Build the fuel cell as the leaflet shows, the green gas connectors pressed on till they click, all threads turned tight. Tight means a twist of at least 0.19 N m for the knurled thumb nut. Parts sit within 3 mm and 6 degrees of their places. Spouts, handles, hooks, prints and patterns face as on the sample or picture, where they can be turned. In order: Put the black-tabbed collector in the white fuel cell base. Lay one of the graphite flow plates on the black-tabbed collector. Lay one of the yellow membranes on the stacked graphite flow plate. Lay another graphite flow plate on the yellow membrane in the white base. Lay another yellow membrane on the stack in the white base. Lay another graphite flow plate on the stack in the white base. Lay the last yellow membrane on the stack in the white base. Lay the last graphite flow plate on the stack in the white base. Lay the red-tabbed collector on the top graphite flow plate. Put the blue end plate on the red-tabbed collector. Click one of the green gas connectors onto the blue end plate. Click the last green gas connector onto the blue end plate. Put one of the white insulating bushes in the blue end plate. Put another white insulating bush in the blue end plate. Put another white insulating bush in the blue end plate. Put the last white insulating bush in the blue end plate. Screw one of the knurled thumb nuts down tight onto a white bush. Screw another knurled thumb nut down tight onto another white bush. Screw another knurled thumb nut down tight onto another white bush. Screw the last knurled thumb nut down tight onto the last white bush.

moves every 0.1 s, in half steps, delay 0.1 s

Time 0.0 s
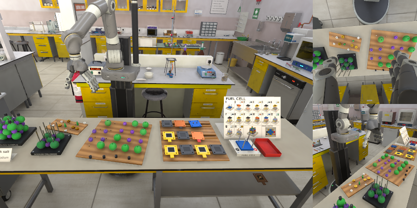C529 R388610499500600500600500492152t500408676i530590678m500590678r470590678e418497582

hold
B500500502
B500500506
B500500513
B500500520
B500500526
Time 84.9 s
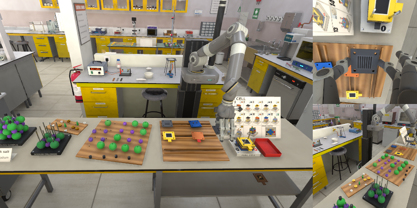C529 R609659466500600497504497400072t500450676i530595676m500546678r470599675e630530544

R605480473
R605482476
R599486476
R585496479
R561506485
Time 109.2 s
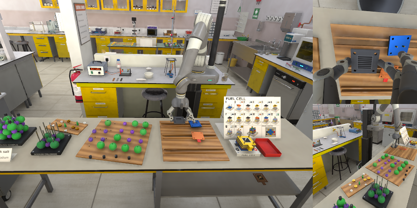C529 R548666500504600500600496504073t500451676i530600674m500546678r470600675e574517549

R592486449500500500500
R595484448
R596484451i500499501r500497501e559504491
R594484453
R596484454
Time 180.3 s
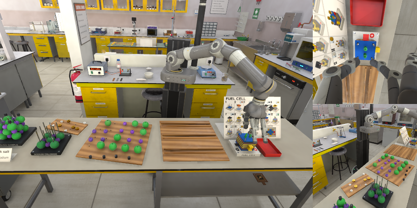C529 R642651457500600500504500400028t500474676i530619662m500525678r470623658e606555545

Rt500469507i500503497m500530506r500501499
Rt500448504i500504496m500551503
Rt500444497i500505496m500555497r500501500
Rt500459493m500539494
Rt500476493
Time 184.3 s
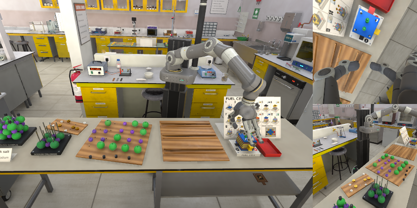C529 R618646445500600500537500407026t500474658i530621660m500523660r470621661e594552538

R498498499i500502498 B500500447
B500500441
R497500500i500500499 B500500436
B500500432
R497500500i500504496 B500500429
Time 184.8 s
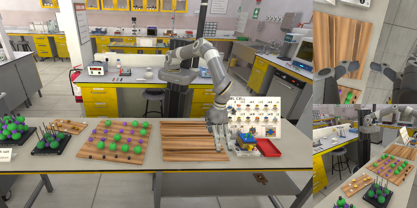C529 R576646434500600500515500401026t500474658i530621660m500524660r470623658e574552530

B500500425
Ri500505496 B500500422
Ri500505496 B500500420
B500500419
Ri500501499 B500500419
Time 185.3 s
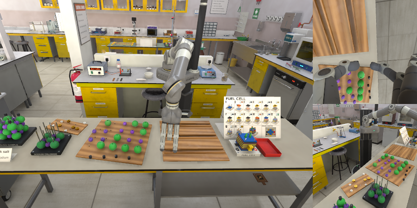C529 R518646434500600500485500401026t500474658i530625657m500524660r470623658e545552526

B500500419
B500500420
B500500422
B500500425
B500500428
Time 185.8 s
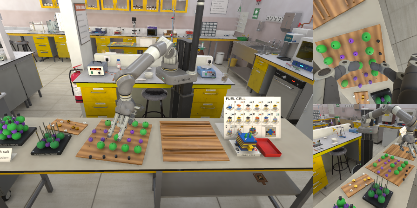C529 R460646452501600500456500410026t500474658i530624658m500524660r470623658e514552532

B500500432
B500500437
B500500442
B500500448
R501498498 B500500454
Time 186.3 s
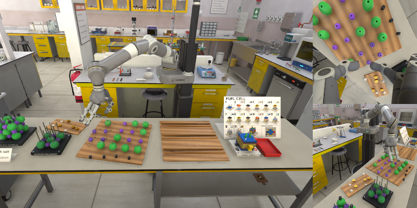C529 R420646478501600500435500424026t500474658i530624658m500524660r470623658e491552543

B500500461
R503500500 B500500468
B500500475
B500500482
R502500497 B500500490
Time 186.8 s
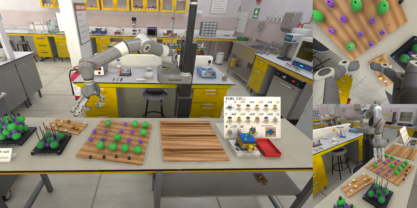C529 R402646496500600500426500433026t500474658i530624658m500524660r470623658e480552552

B502500497
B511500500
B525500500
B539500500
B549500500
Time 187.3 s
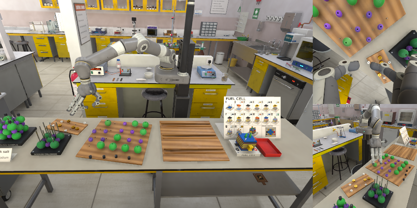C529 R394645497500600500425500434026t500474658i530624658m500524660r470623658e474552553

B555500500
B558500500
B557500500
R499500502 B551500500
B542500500
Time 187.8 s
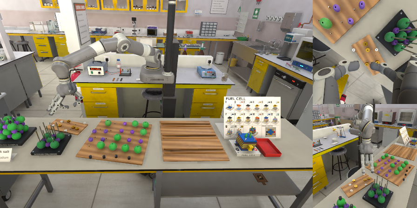C529 R362646497500600500425500434026t500474658i530624658m500524660r470623658e443552552

B530500500
B516500500
hold
hold
hold
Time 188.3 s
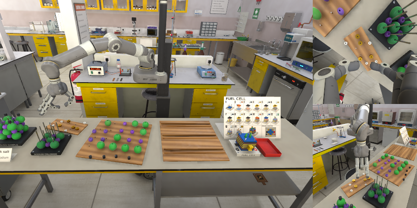C529 R351646497501600500425500434026t500474658i530624658m500524660r470623658e429552552

hold
hold
hold
hold
R492510507
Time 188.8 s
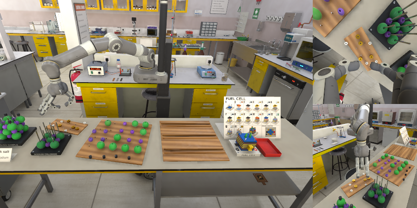C529 R352646497500600500425500434026t500474658i530624658m500524660r470623658e429552552

R481524516499498502500
R469540525
R460554530499496502500
R453564537498496503500
R451568539496496502500
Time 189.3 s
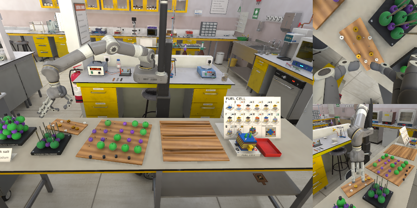C529 R344656502499600499427499432026t500474658i530624658m500524660r470623658e425556554

R453568537496496502500
R457566535496496505500
R467558528496496505500
R477546518
R488532509499498502500
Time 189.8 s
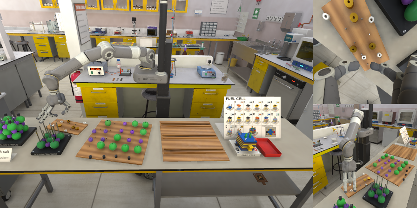C529 R333674511497600496429495430026t500474658i530624658m500524660r470623658e415567558

R496518502
R502508501
R502502501
R500500500
hold
hold
